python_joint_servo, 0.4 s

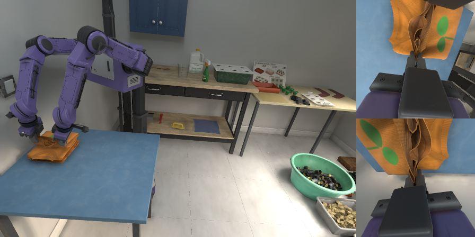R joints 105 -14 27 63 -17 -76 -54, 521 -50 893, -13 -28 -95, 83 50 -26, 9. L joints 123 -5 11 103 -142 30 83, 458 73 892, -3 -42 -91, -83 -50 26, 7. Torso joints 835. Base. Camera 848 910 1507, -77 -41 -49, -51 85 9
right.servo_j([1.840, -0.250, 0.473, 1.101, -0.300, -1.326, -0.935])
right.gripper.move(0.009)
left.servo_j([2.146, -0.079, 0.187, 1.789, -2.470, 0.516, 1.451])
left.gripper.move(0.007)
torso.move(0.835)
base.move(0.000, 0.000, 0.000)

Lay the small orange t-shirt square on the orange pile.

right.servo_j([1.729, -0.255, 0.505, 0.950, -0.327, -1.416, -0.923])
right.gripper.move(0.007)
left.servo_j([2.082, -0.080, 0.161, 1.712, -2.489, 0.556, 1.440])
left.gripper.move(0.006)
torso.move(0.836)
